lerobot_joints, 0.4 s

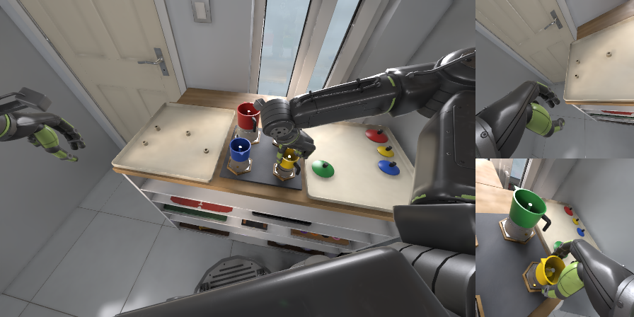R joints 112 43 -116 124 81 -106 153, 395 -254 99, 0 -1 -100, 23 -97 1, 62, tips 15 7 125, 24 84 126, 5 84 126, -10 43 56, -22 42 51. L joints 103 77 -83 121 73 -83 54, 446 335 204, 1 -1 -100, -99 -17 -1, 31, tips 16 -24 124, 23 -69 125, 6 -70 125, -10 -40 66, -21 -39 59. Torso joints 407. Base. Camera 97 -15 501, 62 -13 -77, -20 -98 0
{"right_j1.pos": 111.9, "right_j2.pos": 43.1, "right_j3.pos": -115.8, "right_j4.pos": 124.2, "right_j5.pos": 81.2, "right_j6.pos": -106.4, "right_j7.pos": 153.2, "right_grip.pos": 64, "right_thumb_x.pos": 15.1, "right_thumb_y.pos": 7.4, "right_thumb_z.pos": 124.6, "right_index_x.pos": 23.6, "right_index_y.pos": 83.8, "right_index_z.pos": 125.6, "right_middle_x.pos": 5.5, "right_middle_y.pos": 84.1, "right_middle_z.pos": 125.7, "right_ring_x.pos": -10.4, "right_ring_y.pos": 42.7, "right_ring_z.pos": 55.8, "right_little_x.pos": -22.0, "right_little_y.pos": 41.6, "right_little_z.pos": 50.7, "left_j1.pos": 102.7, "left_j2.pos": 77.0, "left_j3.pos": -82.7, "left_j4.pos": 121.3, "left_j5.pos": 73.0, "left_j6.pos": -82.6, "left_j7.pos": 54.0, "left_grip.pos": 32, "left_thumb_x.pos": 15.5, "left_thumb_y.pos": -23.8, "left_thumb_z.pos": 124.0, "left_index_x.pos": 23.5, "left_index_y.pos": -69.0, "left_index_z.pos": 125.4, "left_middle_x.pos": 6.2, "left_middle_y.pos": -69.6, "left_middle_z.pos": 125.1, "left_ring_x.pos": -9.7, "left_ring_y.pos": -40.4, "left_ring_z.pos": 65.8, "left_little_x.pos": -20.9, "left_little_y.pos": -38.8, "left_little_z.pos": 59.4, "t1.pos": 407.3, "forward.pos": 0.0, "left.pos": 0.0, "turn_left.pos": 0.0}

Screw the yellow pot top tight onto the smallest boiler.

{"right_j1.pos": 118.7, "right_j2.pos": 43.3, "right_j3.pos": -118.5, "right_j4.pos": 126.0, "right_j5.pos": 83.0, "right_j6.pos": -104.0, "right_j7.pos": 147.8, "right_grip.pos": 78, "right_thumb_x.pos": 15.1, "right_thumb_y.pos": 1.4, "right_thumb_z.pos": 124.6, "right_index_x.pos": 23.7, "right_index_y.pos": 91.2, "right_index_z.pos": 125.7, "right_middle_x.pos": 5.7, "right_middle_y.pos": 91.5, "right_middle_z.pos": 125.6, "right_ring_x.pos": -10.3, "right_ring_y.pos": 41.0, "right_ring_z.pos": 60.6, "right_little_x.pos": -21.2, "right_little_y.pos": 38.8, "right_little_z.pos": 58.1, "left_j1.pos": 102.6, "left_j2.pos": 77.0, "left_j3.pos": -82.8, "left_j4.pos": 121.4, "left_j5.pos": 72.9, "left_j6.pos": -82.4, "left_j7.pos": 54.1, "left_grip.pos": 32, "left_thumb_x.pos": 15.5, "left_thumb_y.pos": -23.9, "left_thumb_z.pos": 124.0, "left_index_x.pos": 23.5, "left_index_y.pos": -68.9, "left_index_z.pos": 125.4, "left_middle_x.pos": 6.2, "left_middle_y.pos": -69.6, "left_middle_z.pos": 125.1, "left_ring_x.pos": -9.8, "left_ring_y.pos": -40.0, "left_ring_z.pos": 65.3, "left_little_x.pos": -20.6, "left_little_y.pos": -38.8, "left_little_z.pos": 59.4, "t1.pos": 408.4, "forward.pos": 0.0, "left.pos": 0.0, "turn_left.pos": 0.0}
